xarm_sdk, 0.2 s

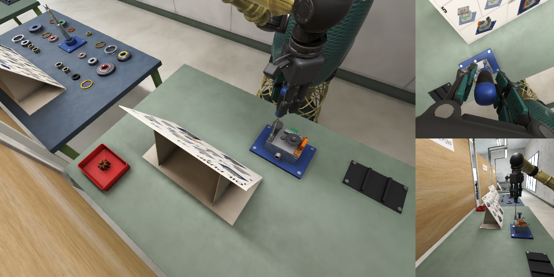R 730 -19 274, 0 0 -100, -82 -58 0, 42. Base. Camera 1121 -19 674, -44 -29 -85, -43 90 -8
arm.set_servo_cartesian([729.9, -18.5, 273.6, -179.9, -0.2, -54.7])
arm.set_gripper_position(317)
base.move(0.0, 0.0, 0.0)

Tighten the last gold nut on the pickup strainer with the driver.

arm.set_servo_cartesian([729.5, -18.7, 273.7, -179.9, -0.2, -49.7])
base.move(-0.2, 0.2, 0.0)
